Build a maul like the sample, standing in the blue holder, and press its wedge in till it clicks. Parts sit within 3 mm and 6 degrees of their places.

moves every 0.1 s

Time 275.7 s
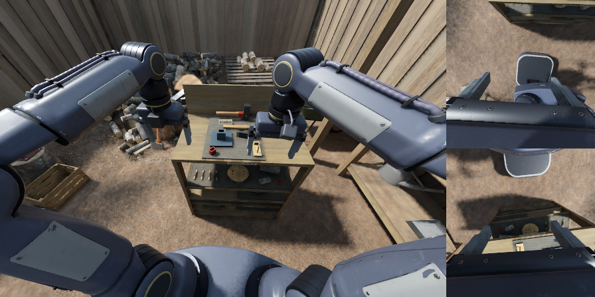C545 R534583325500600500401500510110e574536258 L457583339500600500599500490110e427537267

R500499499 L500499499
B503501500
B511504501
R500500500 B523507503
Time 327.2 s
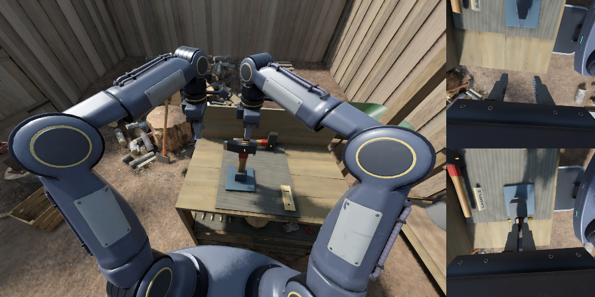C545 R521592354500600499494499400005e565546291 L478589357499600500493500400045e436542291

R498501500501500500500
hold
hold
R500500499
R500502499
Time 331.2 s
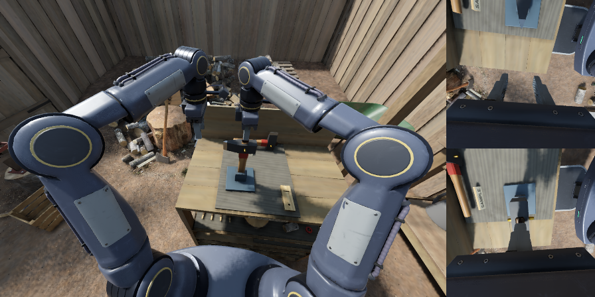C545 R521594355500600500494500400000e565546291 L478589357499600500493500400045e436542291

R501508498
R500510499
R500512500
R501513500
R501514499
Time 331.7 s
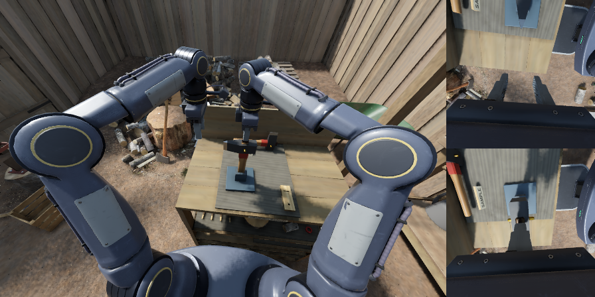C545 R521595355500600501494501400000e566546291 L478589357499600500493500400045e436542292

R501514499498500499500
hold
hold
R501506499
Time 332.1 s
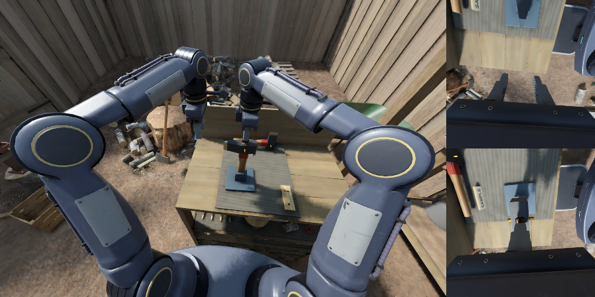C545 R521595355500600500494500400000e565546292 L478589357499600500493500400045e436542292

R503499498499500499513
R512490493
R524481485500500500533
R534479478
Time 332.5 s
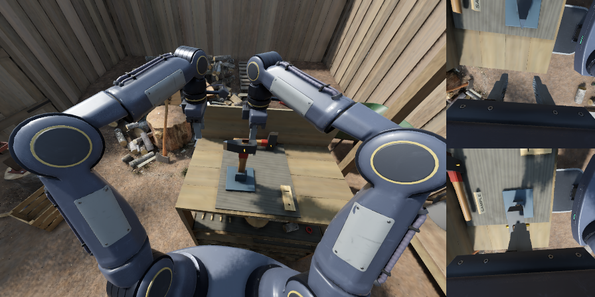C545 R527590351501600500494500400003e568545287 L478589356499600500493500400045e436542291

R538484476500500500540
R541487476500500500540
R540488476500500500535
R532491480
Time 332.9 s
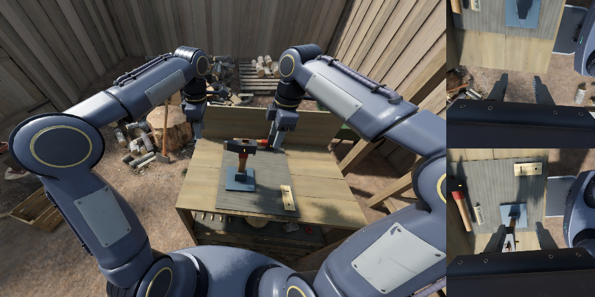C545 R542585343500600500493500400053e577540274 L478589357499600500493500400045e436542292

R521494486
R510497493
hold
hold
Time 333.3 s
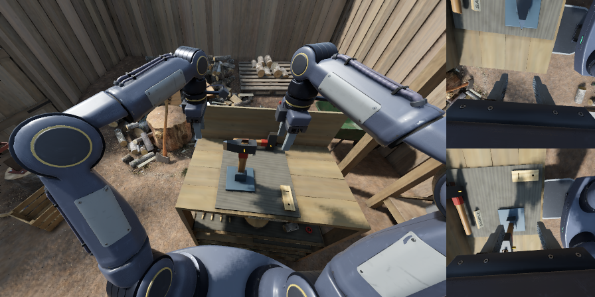C545 R548584339500600500494500400059e579539269 L478589357499600500493500400045e436542292

hold
hold
hold
hold
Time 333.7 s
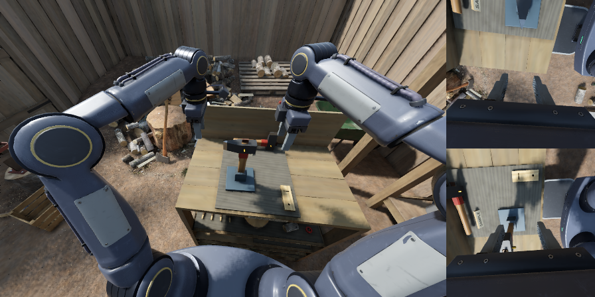C545 R548584339501600500494500400059e579539269 L478589357499600500493500400045e436542292

hold
R500499499
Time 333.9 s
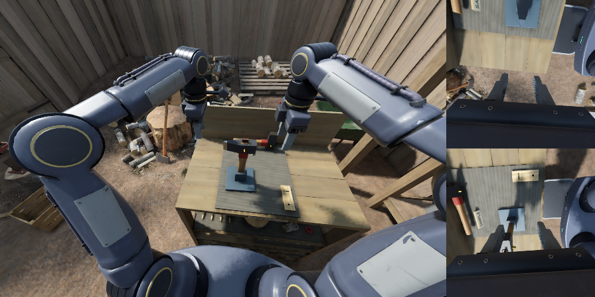C545 R548584339501600500494500400059e579539269 L478589357499600500493500400045e436542292

done
